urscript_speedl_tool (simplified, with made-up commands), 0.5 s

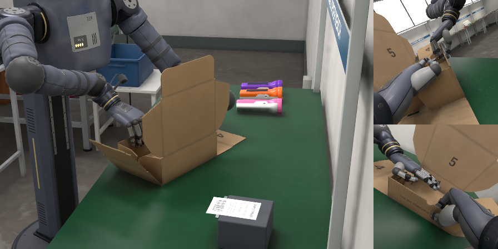R -141 660 1523, 25 97 4, 80 -18 -57, 0, tips 15 38 124, 17 51 125, 4 51 124, -12 49 122, -27 50 109. L -27 702 1566, -44 86 -27, 48 48 73, 48, tips 49 -85 64, 27 -143 97, 4 -153 102, -17 -145 97, -39 -125 83. Base. Camera 1478, 0 37 93, 100 1 0

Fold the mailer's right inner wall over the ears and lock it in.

right: speedl(in_tool([0.002, 0.005, -0.007, -0.01, 0.00, -0.01]), a=5)
right: rq_move(254)
right: set_thumb([-0.003, -0.002, 0.002])
right: set_index([-0.001, 0.004, 0.002])
right: set_middle([0.000, 0.000, 0.000])
right: set_ring([0.000, 0.000, 0.000])
right: set_little([0.004, -0.002, 0.000])
left: speedl(in_tool([-0.003, 0.001, 0.001, 0.00, -0.02, 0.01]), a=5)
left: rq_move(128)
left: set_thumb([0.000, -0.001, 0.002])
left: set_index([0.000, 0.000, 0.000])
left: set_middle([0.000, 0.000, 0.000])
left: set_ring([0.000, 0.000, 0.000])
left: set_little([0.000, 0.000, 0.000])
set_base([0.000, 0.000, 0.000])
